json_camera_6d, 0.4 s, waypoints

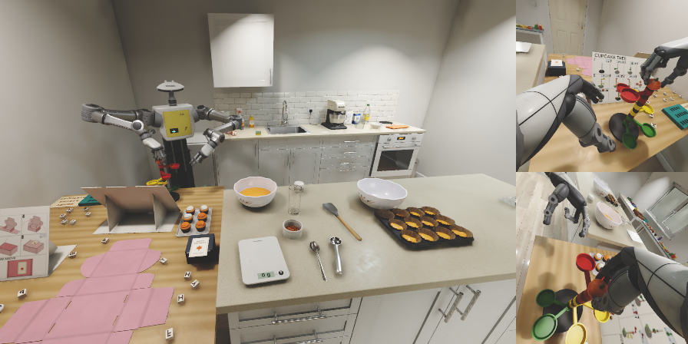R -627 -74 1374, 0 91 41, 88 20 -44, 35, tips 14 22 134, 26 74 136, 7 73 136, -11 47 60. L -434 -77 1459, -72 64 28, -2 -42 91, 87, tips 10 0 134, 26 -102 135, 7 -102 135, -11 -43 71. Base. Camera 779, -1 -91 -41
{"right": {"position": [-0.627, -0.074, 1.374], "rotation": [0.479, -0.361, 0.800, 0.878, 0.196, -0.437], "gripper": 0.035, "thumb": [0.014, 0.022, 0.134], "index": [0.026, 0.074, 0.136], "middle": [0.007, 0.073, 0.136], "ring": [-0.011, 0.047, 0.060]}, "left": {"position": [-0.434, -0.077, 1.459], "rotation": [-0.697, -0.645, -0.314, -0.019, -0.421, 0.907], "gripper": 0.087, "thumb": [0.010, 0.000, 0.134], "index": [0.026, -0.102, 0.135], "middle": [0.007, -0.102, 0.135], "ring": [-0.011, -0.043, 0.071]}, "base": [0.000, 0.000, 0.000]}

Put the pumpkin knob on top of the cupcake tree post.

{"right": {"position": [-0.627, -0.074, 1.374], "rotation": [0.488, -0.360, 0.795, 0.873, 0.195, -0.448], "gripper": 0.019, "thumb": [0.015, 0.038, 0.131], "index": [0.024, 0.064, 0.134], "middle": [0.007, 0.066, 0.134], "ring": [-0.011, 0.046, 0.060]}, "left": {"position": [-0.488, -0.054, 1.404], "rotation": [-0.583, -0.710, -0.395, -0.113, -0.410, 0.905], "gripper": 0.086, "thumb": [0.010, 0.000, 0.133], "index": [0.026, -0.102, 0.135], "middle": [0.007, -0.102, 0.135], "ring": [-0.011, -0.043, 0.071]}, "base": [0.000, 0.000, -0.001]}
